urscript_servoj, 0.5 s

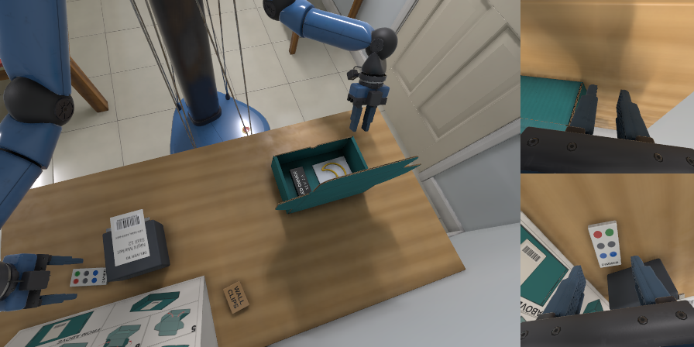R joints 47 38 57 19 -101 -106, 508 -567 66, 17 30 -94, -88 48 0, 62. L joints 20 1 103 27 -80 -45, 532 272 46, 51 -30 -81, 46 89 -4, 28. Torso joints 684. Base. Camera 697 -230 699, -27 23 -93, 53 85 6
servoj([0.8204, 0.6660, 0.9886, 0.3401, -1.7545, -1.8431]) # right
rq_move(87) # right
servoj([0.3476, 0.0180, 1.7964, 0.4792, -1.4012, -0.7881]) # left
rq_move(179) # left
set_torso([0.684])
set_base([0.000, 0.000, 0.0000])

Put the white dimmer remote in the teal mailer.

servoj([0.8108, 0.6619, 0.8905, 0.3366, -1.6504, -1.8601]) # right
